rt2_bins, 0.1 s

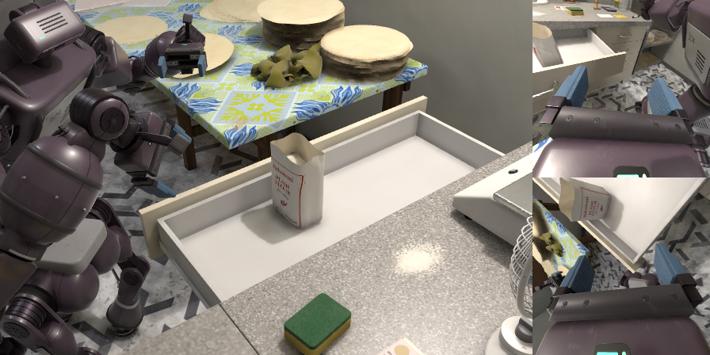R 625 -265 327, 38 45 -81, -4 -86 -50, 94. L 460 254 261, 16 -98 -7, -99 -16 -2, 94. Camera 957 -992 858, -18 79 -59, 98 19 -3

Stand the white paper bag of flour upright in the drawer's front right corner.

0 136 140 122 132 139 126 0 128 128 128 128 128 128 0
